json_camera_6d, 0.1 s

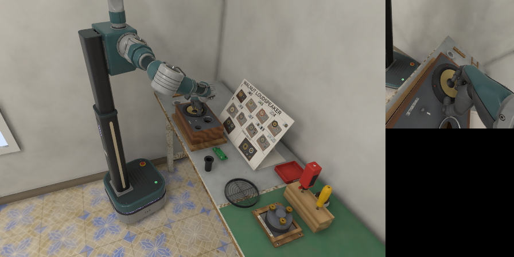R 16 -91 1393, -4 77 63, -37 -60 71, 27, tips 16 18 106, 17 76 107, 6 43 74, -10 40 66, -21 39 60. Base. Camera 898, 3 -79 -62
{"arm": {"position": [0.016, -0.091, 1.393], "rotation": [-0.930, 0.203, -0.307, -0.366, -0.600, 0.711], "gripper": 0.027, "thumb": [0.016, 0.018, 0.106], "index": [0.017, 0.076, 0.107], "middle": [0.006, 0.043, 0.074], "ring": [-0.010, 0.040, 0.066], "little": [-0.021, 0.039, 0.060]}, "base": [0.000, 0.000, 0.000]}

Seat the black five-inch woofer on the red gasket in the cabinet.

{"arm": {"position": [0.020, -0.076, 1.386], "rotation": [-0.929, 0.200, -0.310, -0.366, -0.618, 0.696], "gripper": 0.027, "thumb": [0.016, 0.017, 0.106], "index": [0.017, 0.076, 0.107], "middle": [0.006, 0.044, 0.075], "ring": [-0.010, 0.041, 0.066], "little": [-0.021, 0.039, 0.060]}, "base": [0.000, 0.000, 0.000]}
